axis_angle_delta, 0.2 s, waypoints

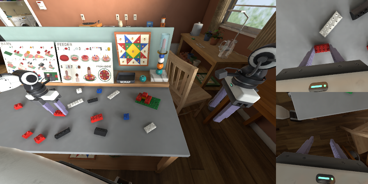R 498 -240 147, 0 0 -100, 100 -2 0, 73. L 329 584 20, 0 0 -100, 26 -97 0, 62. Base. Head 17 44. Camera 149 24 514, 69 21 -69, 30 -95 0

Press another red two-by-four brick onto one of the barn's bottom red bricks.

right position: 0.0 0.0 0.0; rotation: 0.55 -0.84 -0.03 0.3
left position: 2.5 -4.0 4.6; rotation: 0.00 -0.02 1.00 6.4; gripper: 5.3
base: 0.0 0.0 0.0
head: -0.1 0.0
